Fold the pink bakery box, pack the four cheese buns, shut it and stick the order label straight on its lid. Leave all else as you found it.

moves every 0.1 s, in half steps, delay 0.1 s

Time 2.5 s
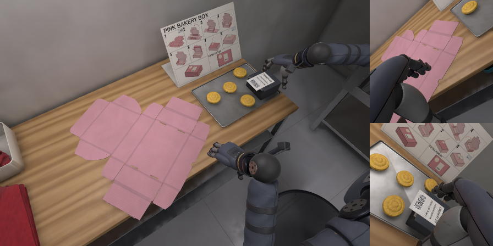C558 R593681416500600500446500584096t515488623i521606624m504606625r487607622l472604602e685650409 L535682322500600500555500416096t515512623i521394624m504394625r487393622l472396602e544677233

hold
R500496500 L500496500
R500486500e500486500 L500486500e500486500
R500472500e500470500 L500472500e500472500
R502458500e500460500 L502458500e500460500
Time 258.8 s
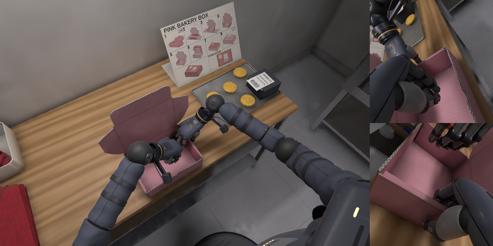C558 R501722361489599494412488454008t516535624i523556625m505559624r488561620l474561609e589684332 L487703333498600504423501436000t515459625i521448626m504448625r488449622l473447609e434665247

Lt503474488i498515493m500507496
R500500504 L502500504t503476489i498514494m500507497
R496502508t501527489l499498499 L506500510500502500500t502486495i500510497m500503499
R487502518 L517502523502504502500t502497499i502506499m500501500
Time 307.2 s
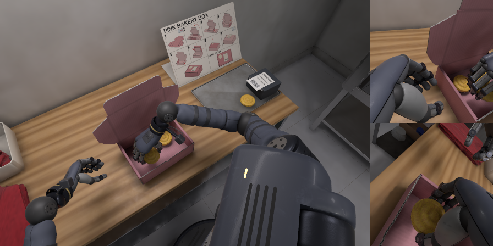C558 R465713341500600500419500442058t515510625i521582626m504583625r488578622l473579609e559686359 L426691320563571531544500410029t515475624i521431625m504431625r488431622l473429610e421672205

R502552496
R500540498
R502534498
R502530500
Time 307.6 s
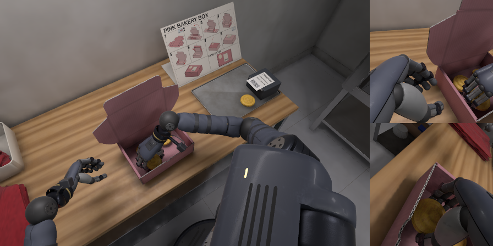C558 R466724340500600500419500442058t515510625i521582626m504583625r488578622l473579609e561688356 L426691320563571531544500410029t515475624i521431625m504431625r488431622l473429610e421672205

R500520500
hold
hold
hold
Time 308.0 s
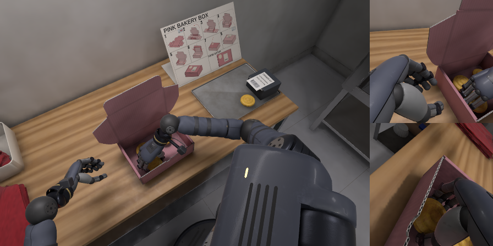C558 R466727340500600500419500442058t515510625i521582626m504583625r488578622l473579609e562689356 L426691320563571531544500410029t515475624i521431625m504431625r488431622l473429610e421672205

Ri500501500r500501500l500501500
Rt500497500i500504500m500504501r500507500l500504500
Rt500493500i500509500m500508501r500513500l500512499
Rt500491500i500509500m500509500r500514499l500513499
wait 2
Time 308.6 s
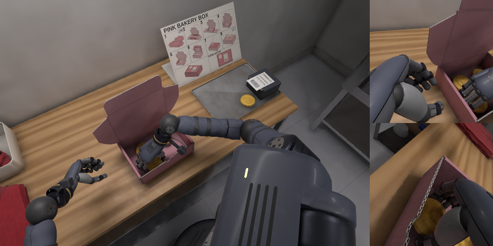C558 R466727340500600500419500442073t515503625i521591626m504591625r488591622l472592608e562689356 L426691320563571531544500410029t515475624i521431625m504431625r488431622l473429610e421672205

Rr500501500l500502499
hold
hold
Rl500500501
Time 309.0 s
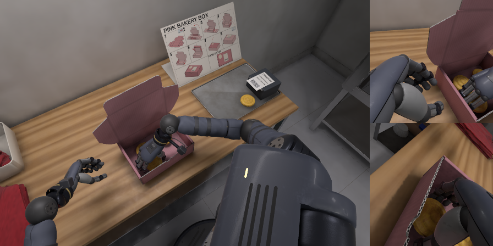C558 R466727340500600500419500442077t515501625i521592626m504592625r488593621l473594607e562689356 L426691320563571531544500410029t515475624i521431625m504431625r488431622l473429610e421672205

R500488500l500499501
R500466500l500499500
R500442502
R498428504l500501500
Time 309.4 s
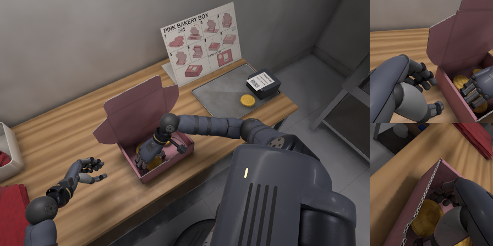C558 R466722340500600500419500442077t515501625i521592626m504592625r488593621l473593608e561687358 L426691320563571531544500410029t515475624i521431625m504431625r488431622l473429610e421672205

R500422508500502500500l500499501
R506418514
R527432527500506500500l499500500
R555462542500514500500l500501500e556480516
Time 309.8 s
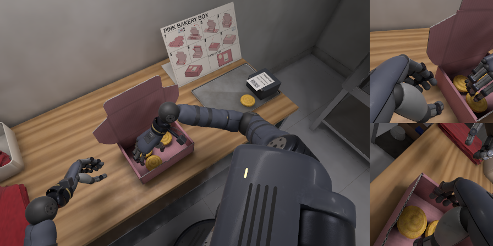C558 R466707342499600500418500443077t515501625i521592626m504592625r488593621l473593608e559683361 L426691320563571531544500410029t515475624i521431625m504431625r488431622l473429610e421672205

R577486552498518500500e586480509
R586494557498518500500e600470505
R588496559500520498500
R588498557500520498500
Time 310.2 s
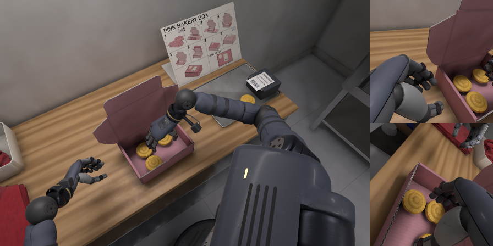C558 R481702352499600500412499453077t515501625i521592626m504592625r488593621l473594608e576678364 L426691320563571531544500410029t515475624i521431625m504431625r488431622l473429610e421672205

R586498557500520500500
R586498559500520500500e598434487
R588498559500520498500e591434481
R586500559500520498500e575468464
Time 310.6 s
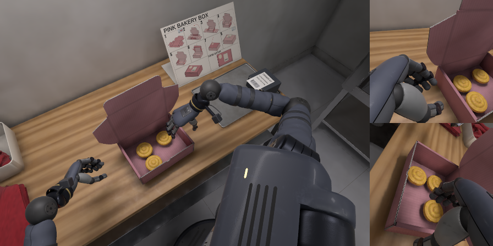C558 R502701367499600500405499469077t515501625i521592626m504592625r488593621l473594607e603661361 L426691320563571531544500410029t515475624i521431625m504431625r488431622l473429610e421672205

R584502558500520498500e558514446
R584504560500522498500e546532439
R586506561500524498500
R586506563500526498500
